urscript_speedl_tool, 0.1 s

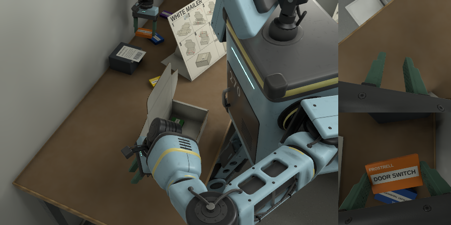R -107 925 1290, -6 97 -22, -96 0 29, 78. L -99 876 494, -45 88 -11, -24 0 97, 30. Base. Camera 1015, 1 76 65, 100 -1 0

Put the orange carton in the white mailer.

speedl(in_tool([0.003, 0.011, -0.002, 0.00, 0.00, 0.00]), a=5) # right
rq_move(88) # right
speedl(in_tool([0.000, 0.000, 0.000, 0.00, 0.00, 0.00]), a=5) # left
rq_move(185) # left
set_base([0.000, 0.000, 0.00])
